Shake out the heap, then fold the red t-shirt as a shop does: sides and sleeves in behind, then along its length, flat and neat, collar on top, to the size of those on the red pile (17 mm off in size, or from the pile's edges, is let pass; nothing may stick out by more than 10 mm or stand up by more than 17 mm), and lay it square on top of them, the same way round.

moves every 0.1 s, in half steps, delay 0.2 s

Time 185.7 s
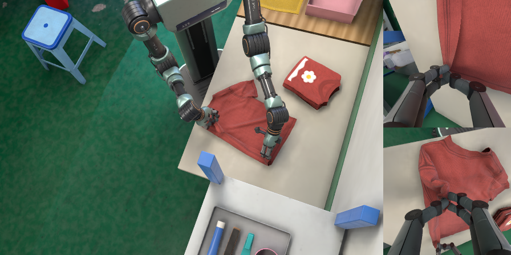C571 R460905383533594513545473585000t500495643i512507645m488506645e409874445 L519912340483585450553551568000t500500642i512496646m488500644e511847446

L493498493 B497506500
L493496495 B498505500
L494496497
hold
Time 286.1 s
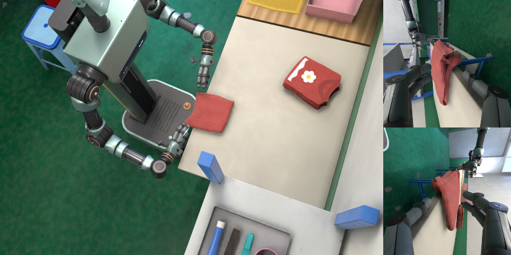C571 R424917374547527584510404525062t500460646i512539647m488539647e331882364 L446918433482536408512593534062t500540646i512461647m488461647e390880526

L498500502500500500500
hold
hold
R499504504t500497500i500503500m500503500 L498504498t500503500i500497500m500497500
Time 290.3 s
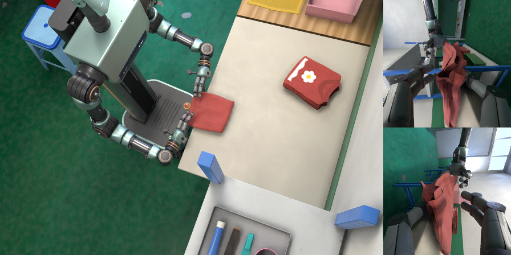C571 R430917390548513586505401512054t500463646i512534647m488534647e335886377 L441917418481513403505599512053t500537646i512467647m488467647e385884510

R498502500t500506499i500494499m500494499 L498504502t500494500i500506500m500506500
R498504500t500506500i500494500m500495500 L498504502t500494500i500506500m500505500
R498504500t500508500i500495500m500495500 L500504502t500494500i500506500m500506500
R500504500t500504500i500495500m500495500 L500504502t500494500i500506500m500506500
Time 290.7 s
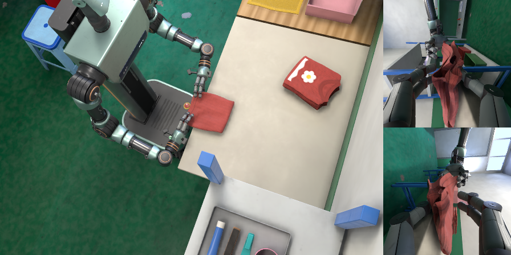C571 R430917390548512587504401511041t500469645i512527647m488527647e336886377 L441918419481512403504599511041t500530646i512473647m488473647e385885510

R500504500t500505500i500495500m500495500 L500504502t500494500i500506500m500506500
R498504500t500505500i500495500m500495500 L498504502t500494500i500506500m500506500
R498504500i500495500m500495500 L498504502t500494500i500506500m500506500
R498504500t500505500i500495500m500495500 L498504502t500494500i500505500m500505500
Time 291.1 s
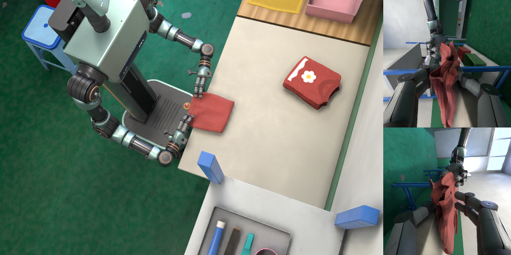C571 R430919390548512587505401511028t500476645i512521647m488521647e336886376 L441919419481512403504599511027t500523646i512480647m488480647e386885510

R498504502t500505500i500495500m500495500 L500504502t500492497i500506498m500507498
R498504502t500505500i500495500m500495500 L500504502t500482493i500514495m500514495
R498504500t500505500i500496500m500496500 Lt500475487i500519491m500520491
Rt500505499i500496499m500496499 L498500500t500480490i500516493m500516493
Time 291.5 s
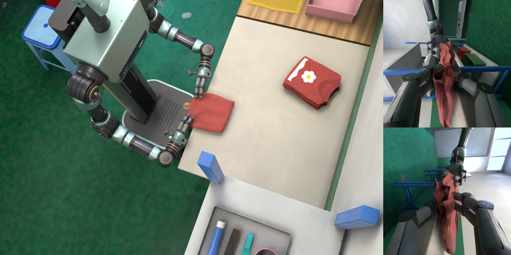C571 R430920390548512587504401511017t500482645i512516647m488516647e337886376 L441920419481512403504599511014t500516646i512486647m488486647e386885510

Rt500514494i500489496m500489496 L498500500t500483492i500513495m500514494
Rt500520490i500484493m500484493 Lt500484493i500512496m500513495
Rt500517492m500487494 Lt500482491i500513495m500515494
Ri500488495 Lt500480489i500515493m500516493
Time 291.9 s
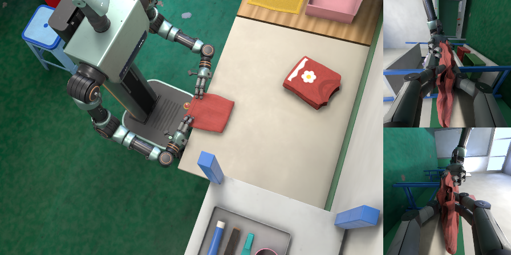C571 R430921390548512587504401511006t500488645i512511646m488511646e337886376 L441921419481512403504599511004t500512644i512491645m488490645e386885509

Rt500519491i500486494m500486494 L498500502t500479489i500516493m500517493
R498500502t500521489i500484493m500483493 Lm500517492
Rt500522488i500483492m500483492 Lt500478488
Rm500482492 Li500516492
hold
hold
Lm500518492
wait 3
R498496500502500502500 L500496502502500502500
R500492500503500507500 L500492502503500507500
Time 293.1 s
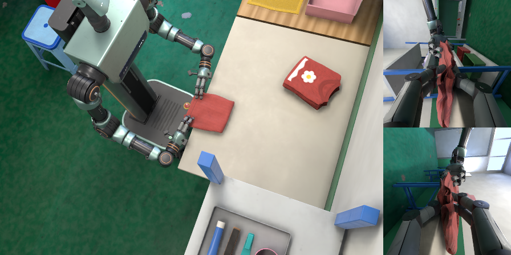C571 R430921390548512587504401511003t500489644i512509645m488510646e337886376 L441921419481512403504599511004t500512644i512491645m488490646e386885509

R500486500504500513500 L500488502504500513500
R500482500505500517500 L500482502505500517500
R500478500509500522500 L500478500508500524500
R500474500510500526500 L500474500508500526500
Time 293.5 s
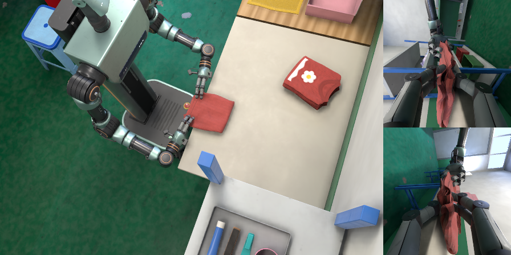C571 R430919390548513587511401509003t500489644i512509645m488509646e337886376 L441919419480513403498599514004t500512644i512491645m488490646e386885510

R500472500508498526500 L502472500508500526500
R502472500508498526500 L502472500510500526500m500517492
R502470498510500526500 L502470500508500528500
R504468499510500528500 L504470501508498528500
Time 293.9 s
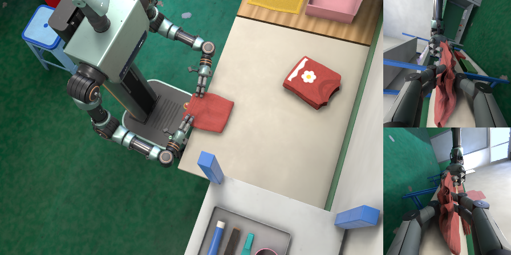C571 R430914390544516588529404503003t500489644i512509645m488509646e337886375 L442914419477515404480596520004t500512644i512491645m488490646e387885511

R504468499510500528500 L506468499505498529500
R507466497511500530500 L507466497505498531500
R511466496512500528500 L509466497505496531500
R513466496510500528500 L513466496505496531500
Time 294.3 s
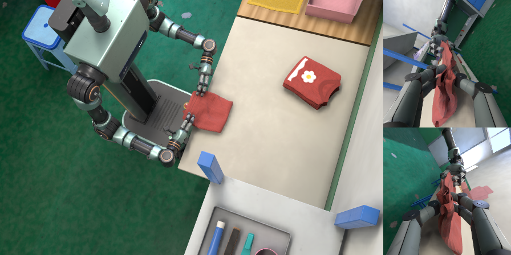C571 R431908389541518589548412496003t500489644i512508645m488509646e338885374 L443908418475516404459588525004t500511644i512491645m488490646e388885511

R513464496509500530500 L515464496503496531500
R515464494509500530500 L515464496503496531500
R515464494512500528500 L515464496505494529500
R517464495512500528500 L515464494505494531500
